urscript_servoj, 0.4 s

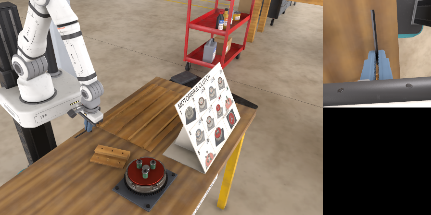R joints -11 28 135 2 33 92, 362 63 41, -26 -4 -96, -96 -12 27, 4. Torso joints 491. Base. Camera 1215 -395 803, -56 60 -57, 72 69 3
servoj([-0.1928, 0.4853, 2.3490, 0.0301, 0.5775, 1.6062])
rq_move(245)
set_torso([0.491])
set_base([0.000, 0.000, 0.0000])

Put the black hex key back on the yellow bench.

servoj([-0.1948, 0.4936, 2.3648, 0.0198, 0.4655, 1.6165])
rq_move(241)
